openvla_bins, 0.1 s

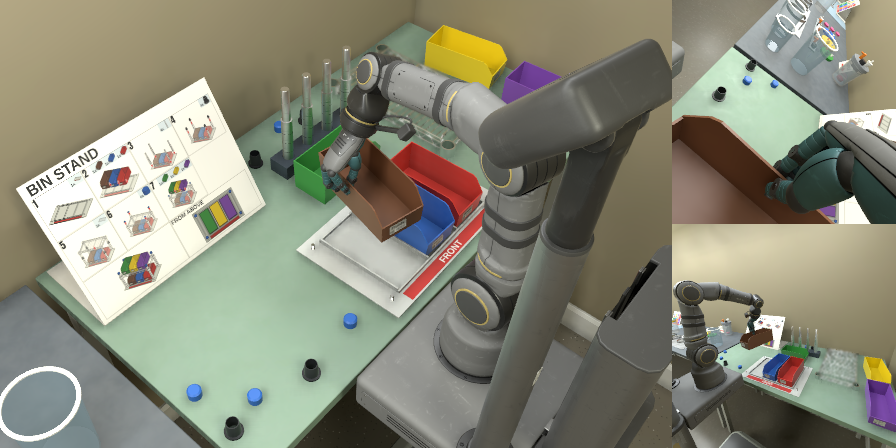R 19 -65 1273, 16 59 79, -84 50 -20, 0, tips 12 34 104, 18 42 105, 4 43 105. Base. Camera 1146, 1 -67 -74

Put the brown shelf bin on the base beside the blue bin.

131 131 136 128 118 118 0 128 128 128 128 128 128 128 128 128 128 128 128
